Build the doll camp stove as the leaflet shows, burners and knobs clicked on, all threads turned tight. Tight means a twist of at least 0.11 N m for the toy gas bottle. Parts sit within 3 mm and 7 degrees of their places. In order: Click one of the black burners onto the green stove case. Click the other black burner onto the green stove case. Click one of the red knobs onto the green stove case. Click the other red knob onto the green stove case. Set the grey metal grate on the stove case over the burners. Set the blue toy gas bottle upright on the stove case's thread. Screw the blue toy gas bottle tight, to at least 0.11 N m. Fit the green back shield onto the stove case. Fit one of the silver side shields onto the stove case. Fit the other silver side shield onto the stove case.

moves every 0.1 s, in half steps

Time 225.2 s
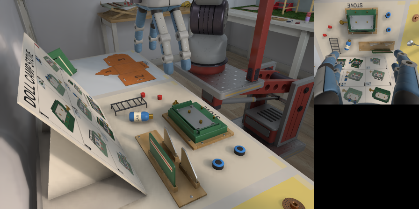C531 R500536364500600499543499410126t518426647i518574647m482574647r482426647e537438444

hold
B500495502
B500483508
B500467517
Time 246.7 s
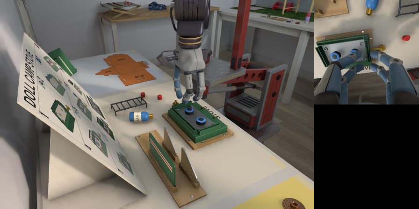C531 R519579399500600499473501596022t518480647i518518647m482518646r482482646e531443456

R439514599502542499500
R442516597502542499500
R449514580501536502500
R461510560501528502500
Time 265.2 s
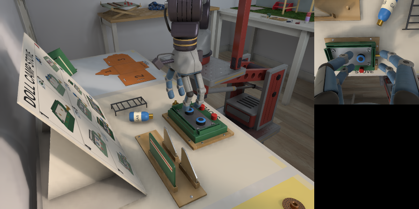C531 R514579392501600500457501590062t518461646i518539647m482539647r482461647e530445452

R378508552
R380506551
R382506550
R384508551
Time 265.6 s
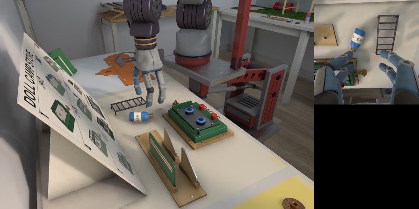C531 R489580403500600500457501590063t518461646i518540647m482540647r482460647e518445456

R399506543
R419504535500502500500
R452502520
R481502507
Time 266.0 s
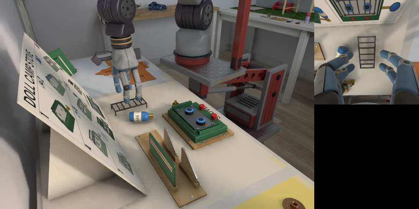C531 R474581409501600499458501591063t518461646i518540647m482540647r482460647e510446458

hold
hold
R500522500
R500542500t500502500i500498500m500498500r500502500
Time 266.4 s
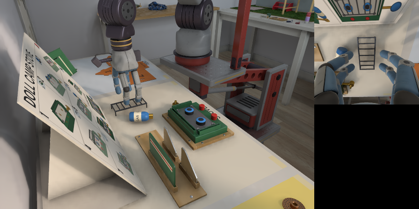C531 R474582409500600500458501591063t518461646i518540647m482540647r482460647e509447457

R500548500t500505500i500495500m500495500r500505500
R500536500t500508500i500491500m500491500r500509500
R498522501t500510500i500489500m500489500r500511500
Rt500501500i500498500m500498500r500502500
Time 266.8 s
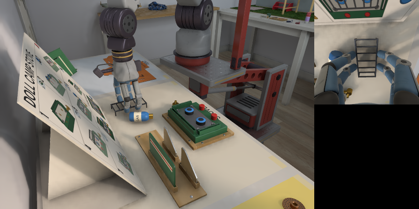C531 R474590409500600500458500591049t518468647i518533647m482532647r482468647e506450453

R500500500t500504499i500494499m500494499r500506499
Rt500507498i500489497m500489497r500511497
Ri500489498
Rm500490498r500510498
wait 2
R500488500
R504474498500494500500
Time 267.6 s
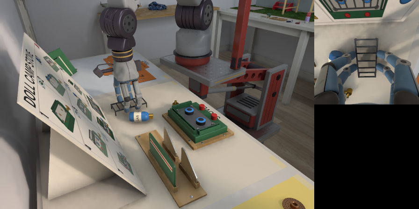C531 R474590409500600500458500591047t518468646i518532646m482532646r482468646e506450453

R517454489500474500500
R536442479500450500500
R562442463500430500500
R582454453500416500500
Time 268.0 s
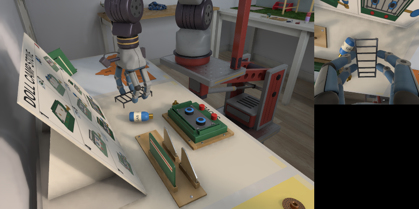C531 R481579405500600500432500573047t518468646i518532646m482532646r482468646e514445458

R594476447500414500500
R598494445500416500500
R599506442501418497500
R599506442501418497500
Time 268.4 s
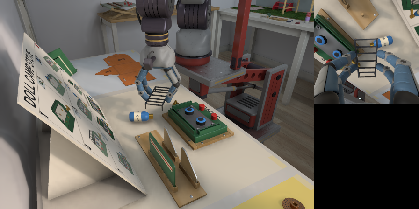C531 R502576393500600500402499520047t518468646i518532646m482532646r482468646e524445454

R597506443499420498500
R594506447499424498500
R575512457499438498500
R552514471499456498500
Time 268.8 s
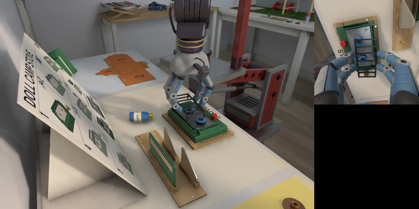C531 R521578382500600500406500467047t518468646i518532646m482532646r482468646e532447447

R526510484499478498500
hold
hold
hold
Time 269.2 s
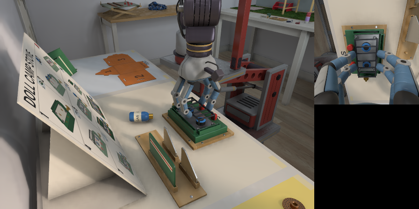C531 R524579381500600500409500458047t518468646i518532646m482532646r482468646e533448445

hold
R501504502
R501510502
R501512502
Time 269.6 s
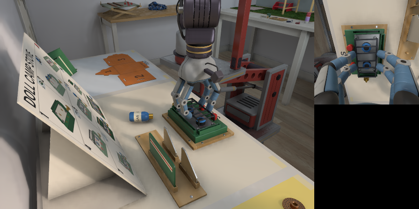C531 R524580381500600500409500458047t518468646i518532646m482532646r482468646e533449445

R498512501
R498510501
R500510500
hold
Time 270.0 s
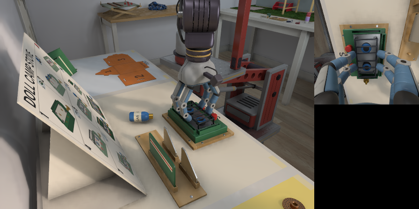C531 R524582381500600500409500458047t518468646i518532646m482532646r482468646e533449443

hold
hold
R500502500t500503499i500495499m500495499r500505499
R500504500t500501500i500499500m500499500r500501500
Rt500499500i500501500m500501500r500499500
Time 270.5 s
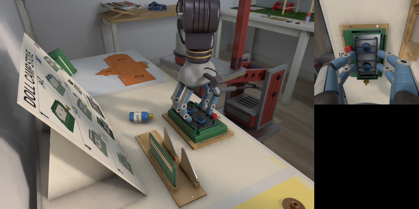C531 R524583381500600500409500458048t518468646i518532646m482532646r482468646e533450443

hold
Rt500499500i500501500m500501500r500499500
Rt500499500i500502500m500502500r500499500
Rt500497500i500504500m500503500r500498500
hold
R500498500t500497500i500504500m500504500r500498500
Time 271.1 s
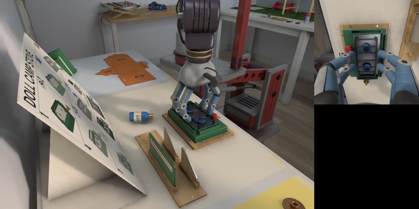C531 R524583381500600500409500458051t518466646i518533646m482533646r482466646e533450443

R500490500i500504500r500498500
R496480502499506498500t500500501i500500501m500499501r500501501
R482474505500532491500t500504500i500496500m500496500r500505500
R463476508502564483500t500505500m500495500r500505500
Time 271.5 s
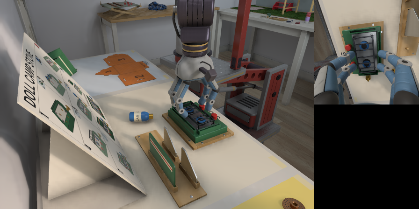C531 R522579381504600500404504472051t518467646i518534646m482534647r482467647e532448446

R444486513508588476500t500504500i500495500m500496500
R434494516513598473500t500503500i500495500m500495500r500505499
R428502517518602473500t500501500i500499500m500499500r500501500
R426506518524602472500t500501500i500498500m500498500r500503500
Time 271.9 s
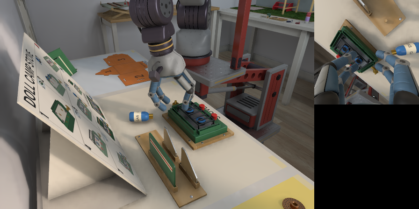C531 R509578385524597500412522542044t518470646i518530646m482530646r482471646e520449447

R423506517528600472500i500501500m500501500r500499500
R426508518533598472500r500499500
R428506517538596474500
R428506517543590474500
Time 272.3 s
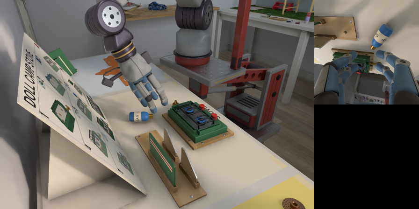C531 R493579388543590499466517593044t518470646i518530646m482530646r482470646e506455445

R438506514540576477500
R454506510531556482500
R476502506518530491500
R492500502507510496500
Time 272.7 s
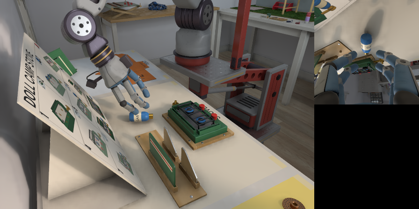C531 R485579390553585499501500600044t518470646i518530646m482530646r482470646e495461444

hold
hold
R500522500
R498542501t500501500i500499500m500499500r500501500
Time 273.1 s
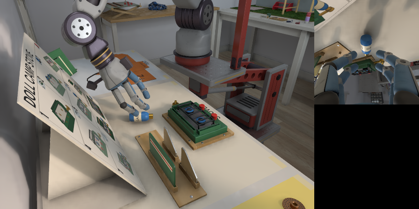C531 R485582390553585500501500600044t518470646i518530646m482530646r482470646e495462443

R497546499500502500500t500505500i500495500m500495500r500505500
R497536499t500508500i500492500m500492500r500508500
R498522501t500510500i500489500m500489500r500511500
Rt500511500i500489500m500488500r500512500
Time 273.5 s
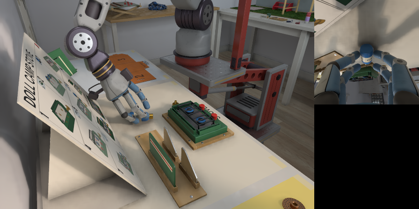C531 R485589390553585499502500600027t518479646i518522647m482522647r482479646e492466440

R500500500t500501500i500498500m500498500r500502500
Rt500504498i500493497m500495498r500505498
Rt500507497i500487495m500491496r500508496
Rt500510496i500486494m500489495r500511495
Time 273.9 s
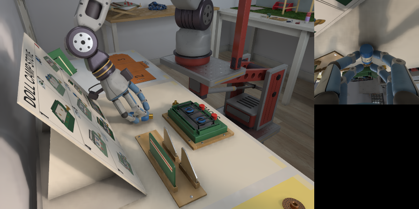C531 R485589390553585499502500600025t518480646i518521646m482513644r482487644e492466440

Rt500512496i500485495m500490496r500510496
Rm500494498r500506498
R500496500m500497500r500503500
R500484500
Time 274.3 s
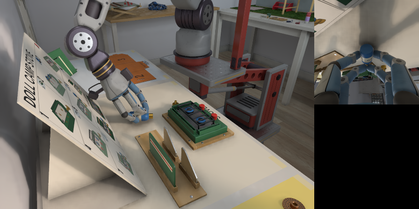C531 R485588390553585499502500600024t518481646i518521646m482507642r482493642e492466440

R501472502497496499500
R505470504482474496500
R511474508464448491500
R515474512449430488500
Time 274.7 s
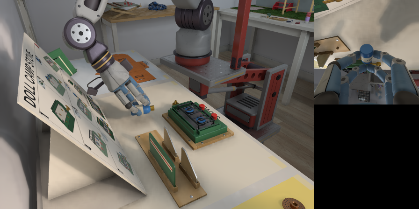C531 R487582391557582498477517596024t518481646i518521646m482507642r482493642e493463443

R518474513440422488500
R522478516435420488500
R524482517433420487500
R526486520431420488500
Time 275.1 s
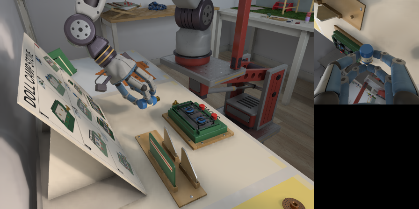C531 R491577395565576496436557552024t518481646i518521646m482507642r482493642e493461445

R526490520428422487500
R529496521427426488500
R530498523425428489500
R532498524422430488500
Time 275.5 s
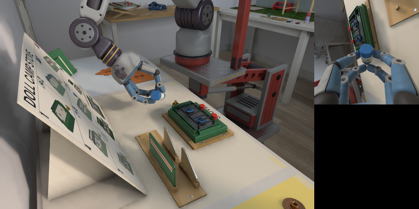C531 R498576399573568495432570479024t518481646i518521646m482507642r482493642e493460447

R530500523420430489500
R530502523418434490500
R532502524417436491500
R532502524415438492500
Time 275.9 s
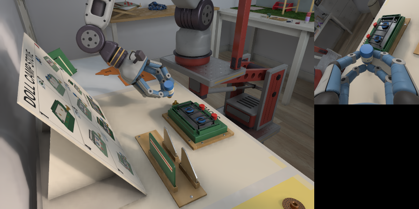C531 R504576404579561494457548423024t518481646i518521646m482507642r482493642e491461447

R530502523417442491500
R523508518431454493500
R518514513450468494500
R511510508472482499500
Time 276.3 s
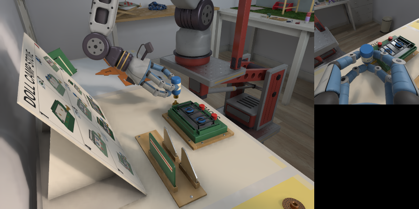C531 R509578408585553493491501400024t518481646i518521646m482507642r482493642e489463446

hold
hold
hold
R499508498501500502500
R497514499
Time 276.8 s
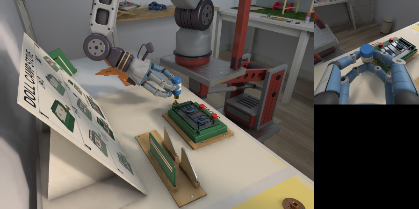C531 R509579408584554493492500400024t518481646i518521646m482507642r482493642e489463446

R497514499501500502500
R500512500
R500512500
R500510500
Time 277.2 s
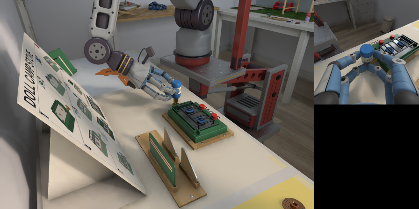C531 R509582408584554493492500400024t518481646i518521646m482507642r482493642e488465445

R500506500
hold
hold
hold
R500502500t500506498i500492498m500499499r500501499
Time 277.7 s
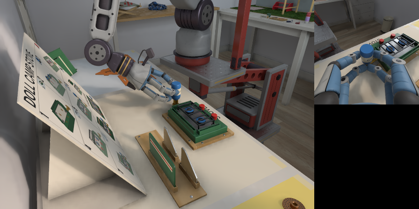C531 R509582408584554493492500400024t518481646i518521646m482507642r482493642e488465444

Rt500501500i500499500m500499500r500501500
Rt500499500i500501500m500501500r500499500
hold
Rt500500499i500502500m500502500r500498500
Rt500500499m500502500r500498500
Rt500496500i500505500m500506501r500493501
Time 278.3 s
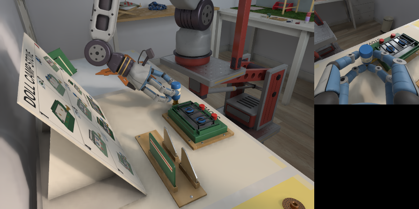C531 R509583408584554493492500400029t518478646i518523646m482509643r482491642e488465444

Rt500491500i500508500m500516503r500484503
R500500500498500501500t500489500i500510500m500518503r500481503
R502498499474482511500t500494500i500506500m500516503r500484503
R504494500443458525500t500499500
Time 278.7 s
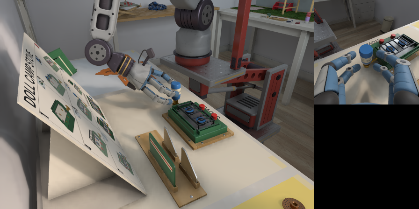C531 R509583408582556493496493400048t518467646i518532646m482525646r482474646e489464445

R506492499438448532500i500499500m500505501r500495501
R504490500451452536500
R504490500463458537500
R506490499466462538500m500501500
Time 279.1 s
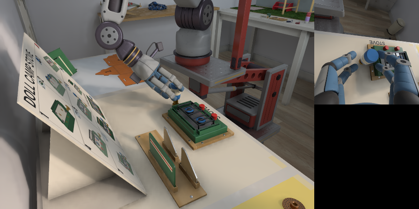C531 R510581408568573496536462415046t518469646i518531646m482530647r482470646e499455449

R506492499470460538500
R509490500475456540500
R508488498478454541500
R508488498479452542500m500499500r500501500
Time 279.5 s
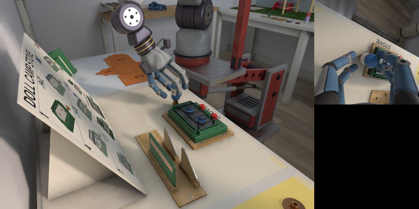C531 R511580407546589497570462439046t518469646i518531646m482531647r482469646e512447455

R507490501482452539500t500504500i500496500m500496500r500504500
R506492499485450537500t500507500i500493500m500492500r500507500
R506492499489448535500t500510500i500490500m500490500r500510500
R508492498491448536500t500507500i500491500m500495500r500505500
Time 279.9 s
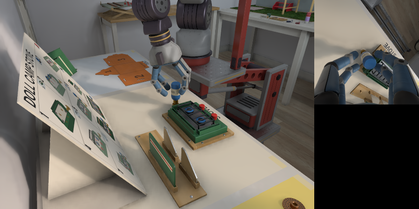C531 R511578407524597499592477469037t518474646i518526646m482526647r482474646e522442461

R507492501492434533500i500496500m500495500r500505500
R506494499495412530500t501500500i500499500m500499500r500501500
R504496500497398520500t500504499i500495498m500493498r500507498
R502498499497394508500t500501500i500499500m500498500r500501500
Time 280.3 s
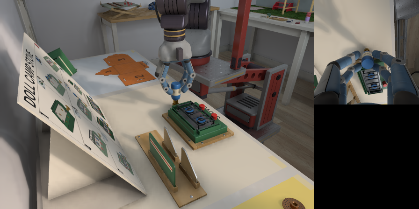C531 R512577407501600500595500532025t518479646i518520646m482520646r482480646e529440463

R500500500500394500500t500501500i500498500m500497500r500503500
R500500500500396500500t500499501i500502501m500502501r500498501
R500500500500424500500i500500501m500499500r500501500
R500500500500464500500t500505499i500494498m500493498r500506498
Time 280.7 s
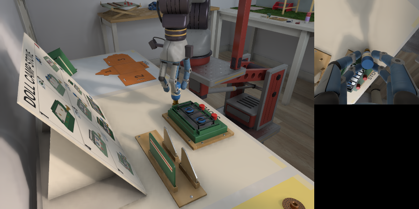C531 R512576407500600499552501585023t518480647i518519646m482518646r482481646e529440464

Rt500502500i500499500m500501500r500500501
Rm500502500
Rm500502501r500498501
R501500502t500503500i500498501m500501501r500503500
R504502503t500505500i500496500r500506499
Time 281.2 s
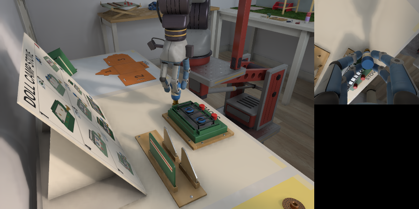C531 R512577407500600500549500587020t518482647i518518646m482518646r482482647e529440464

Rt500505500i500496500r500505500
Rt500505500i500495500r500505500
Rt500505500i500496500r500504500
Rt500501500i500495500r500505500
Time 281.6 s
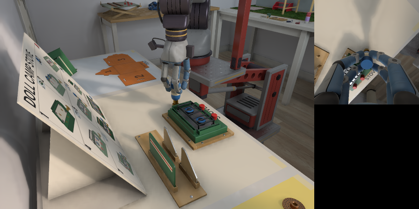C531 R513577408500600500549500587008t518489647i518513647m482518647r482489647e529440464

Rt500499500i500499500r500505500
Rt500502499i500497499m500496499r500502499
R500500500500502500500t500507498i500492497m500491497r500507497
R500500500500532500500t500508497i500490496m500489496r500509495
R500500500500576500500t500507497
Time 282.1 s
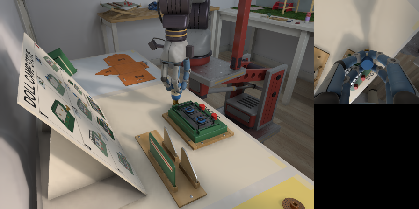C531 R513577408500600500556500583002t518492646i518510646m482513645r482492646e529440463

R500500500500606500500t500505498i500491496r500508496
R500500500500614500500m500494498
R500498500500614500500t500505498i500490496m500493498r500509496
R500498500500614500500t500506497i500489495m500492497r500510495
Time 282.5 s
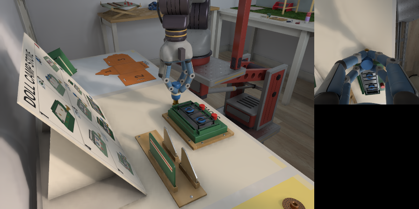C531 R513577408500600500598500519000t519494645i518509646m482511645r482493645e529440463

R499500498501616502500i500488495m500491497r500511495
R499500498501616502500i500489495
R500500500500614500500t499506498
R500498500498614501500i500489495
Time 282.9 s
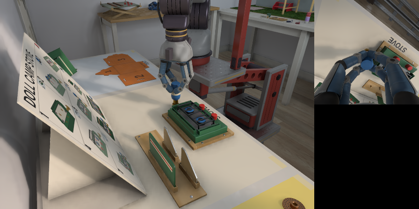C531 R513577408500600500580500441000t519495645i518508646m482510645r482493645e529440463

R500498500500614500500
R499500498500614500500
R499500498500616500500
R500500500501616502500
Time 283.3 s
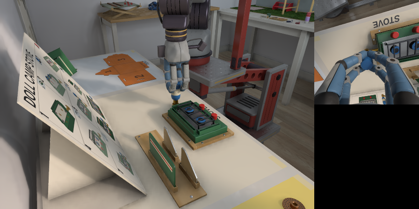C531 R513577408500600500521500402000t519495645i518508646m482510645r482493645e529440463

R500500500501614502500
R500500500498614501500
R499498498498614501500
R500498500500616500500
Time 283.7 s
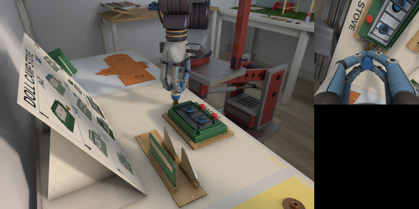C531 R513577408500600500435500424000t519495645i518508646m482510645r482493646e529440463

R500500500500616500500
R498500501501614502500
R498500501501614502500
R500500500500614500500i500488495m500491496r500512495
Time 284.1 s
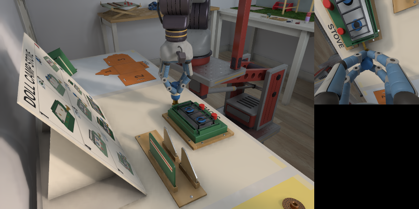C531 R513577408500600500400500497000t519495645i518508646m482510645r482493646e529440463

R500500500498614501500
R500498500500614500500
R500498500501616502500
R500500500501616502500
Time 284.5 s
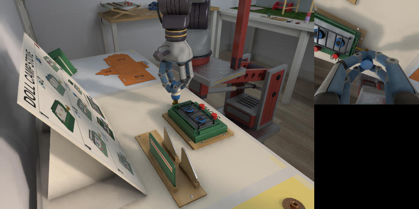C531 R513577408500600500430500571000t519495645i518508646m482510645r482493646e529440463

R500500500500614500500
R500500500500614500500t500507497r500512495
R500498500500588500500t500504498i500491496m500493497r500509496
R500500500500550500500t500496500i500500499m500500499r500500499
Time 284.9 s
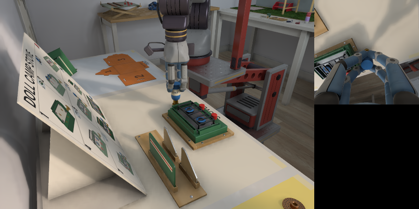C531 R513577408500600500498500600000t519495645i518508646m482510645r482493646e529440463

R500500500500520500500t499489501i500508500m500506501r500491500
Rt499488502i500510501m500507502r500489501
R502498499500502500500t499488501i500510501m500508502r500489501
Rt500494501
